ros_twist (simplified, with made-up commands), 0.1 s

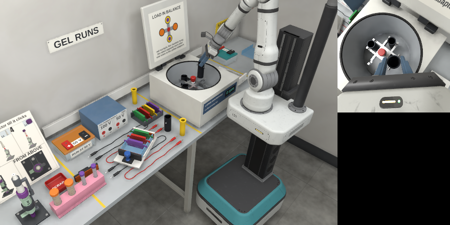R 84 -390 237, 37 -35 -86, -67 -74 1, 37. Base. Camera 1206 674 1117, -49 -60 -63, -77 64 0

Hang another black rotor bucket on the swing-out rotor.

twist: {linear: {x: 0.004, y: -0.003, z: -0.023}, angular: {x: 0.00, y: 0.00, z: 0.00}}
gripper: {position: 0.034}
cmd_vel: {linear: {x: 0.000, y: 0.000}, angular: {z: 0.00}}
